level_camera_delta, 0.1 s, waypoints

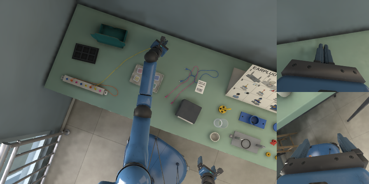R 435 1479 -308, 22 87 44, 80 10 -59, 94. L 170 1399 460, 43 66 62, 77 8 -63, 5. Base. Camera 2245, 0 99 10, 100 0 0

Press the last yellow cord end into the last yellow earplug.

R500499500500500500500 L445470472517524525495 B501499500
